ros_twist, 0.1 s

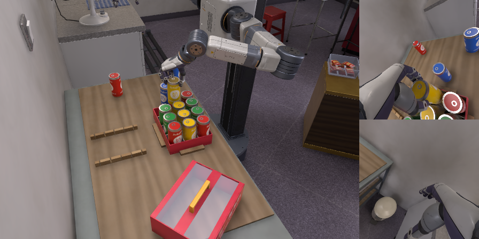R 480 -288 1133, 0 0 -100, 100 0 0, 96, tips 15 -12 123, 21 106 124, 4 106 125, -13 107 122, -28 104 102. L 437 356 1022, -1 1 -100, -71 71 1, 45, tips 15 -16 124, 24 -76 125, 6 -76 125, -10 -42 56, -22 -41 51. Camera 736 1254 1649, -26 -71 -66, -94 34 0

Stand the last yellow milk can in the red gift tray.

right_twist: {linear: {x: 0.000, y: 0.000, z: 0.000}, angular: {x: 0.00, y: 0.00, z: 0.00}}
right_gripper: {position: 0.096}
right_thumb: {thumb_x: 0.000, thumb_y: 0.000, thumb_z: 0.000}
right_index: {index_x: 0.000, index_y: 0.000, index_z: 0.000}
right_middle: {middle_x: 0.000, middle_y: 0.000, middle_z: 0.000}
right_ring: {ring_x: 0.000, ring_y: 0.000, ring_z: 0.000}
right_little: {little_x: 0.000, little_y: 0.000, little_z: 0.000}
left_twist: {linear: {x: -0.002, y: 0.002, z: -0.093}, angular: {x: 0.00, y: 0.00, z: 0.00}}
left_gripper: {position: 0.030}
left_thumb: {thumb_x: 0.000, thumb_y: 0.000, thumb_z: 0.000}
left_index: {index_x: 0.000, index_y: 0.000, index_z: 0.000}
left_middle: {middle_x: 0.000, middle_y: 0.000, middle_z: 0.000}
left_ring: {ring_x: 0.000, ring_y: 0.000, ring_z: 0.000}
left_little: {little_x: 0.000, little_y: 0.000, little_z: 0.000}
